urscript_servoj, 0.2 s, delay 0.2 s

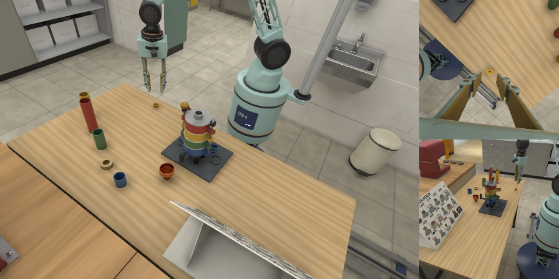R joints 48 27 132 2 21 -88, 395 -403 123, 1 1 -100, 61 -79 -1, 49. Torso joints 83. Base. Camera 1129 304 774, -64 -32 -70, -54 83 11
servoj([0.8427, 0.4797, 2.3064, 0.0367, 0.3623, -1.5350])
rq_move(185)
set_torso([0.083])
set_base([0.000, 0.000, 0.0000])

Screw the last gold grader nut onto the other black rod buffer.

servoj([0.8358, 0.4874, 2.3109, 0.0023, 0.3441, -1.4974])
set_base([0.000, 0.000, -0.0001])
